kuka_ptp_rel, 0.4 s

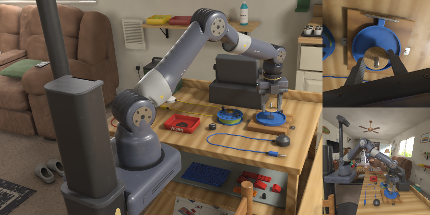R joints 27 60 55 0 66 -57, 588 -268 77, -1 0 -100, 50 -86 0, 49. Torso joints 552. Base. Camera -747 -672 751, 74 52 -43, 54 -84 -9

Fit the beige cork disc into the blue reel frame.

PTP_REL {A1 -0.07, A2 2.55, A3 0.44, A4 0.00, A5 -2.99, A6 0.07}
GRIP(46.4)
